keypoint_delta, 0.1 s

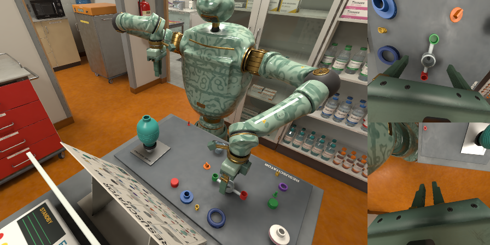R -118 355 862, 0 100 0, -33 0 -94, 18. L 174 551 392, 0 100 0, 63 0 77, 98. Base. Camera 625, 1 61 79, 100 -2 0

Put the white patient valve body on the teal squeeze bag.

R500500500 L499505500502499500502499500 B500500500
